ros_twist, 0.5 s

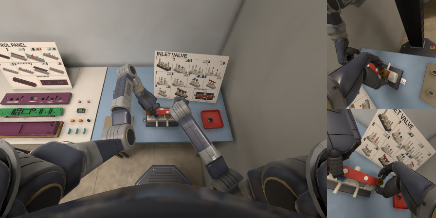R 453 -69 130, -1 0 -100, 98 -18 -1, 30, tips 14 25 124, 24 69 126, 6 69 125, -10 41 57, -22 41 52. L 451 86 131, 0 -1 -100, 64 77 -1, 29, tips 16 -24 124, 24 -68 126, 7 -68 125, -10 -42 57, -22 -40 52. Base. Head 0 62. Camera 98 0 818, 47 0 -88, 0 -100 0

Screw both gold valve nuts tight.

right_twist: {linear: {x: 0.001, y: 0.000, z: 0.002}, angular: {x: 0.00, y: -0.01, z: 1.54}}
right_gripper: {position: 0.031}
right_thumb: {thumb_x: 0.000, thumb_y: 0.000, thumb_z: 0.000}
right_index: {index_x: 0.000, index_y: 0.000, index_z: 0.000}
right_middle: {middle_x: 0.000, middle_y: 0.000, middle_z: 0.000}
right_ring: {ring_x: -0.001, ring_y: 0.001, ring_z: 0.009}
right_little: {little_x: 0.001, little_y: -0.001, little_z: 0.011}
left_twist: {linear: {x: 0.000, y: -0.001, z: 0.000}, angular: {x: 0.02, y: 0.01, z: 1.54}}
left_gripper: {position: 0.031}
left_thumb: {thumb_x: 0.001, thumb_y: -0.004, thumb_z: 0.000}
left_index: {index_x: 0.000, index_y: 0.000, index_z: 0.000}
left_middle: {middle_x: -0.002, middle_y: -0.001, middle_z: 0.000}
left_ring: {ring_x: 0.000, ring_y: 0.000, ring_z: 0.013}
left_little: {little_x: 0.002, little_y: 0.000, little_z: 0.008}
cmd_vel: {linear: {x: 0.000, y: 0.000}, angular: {z: 0.000}}
head: {pan: 0.00, tilt: 0.00}
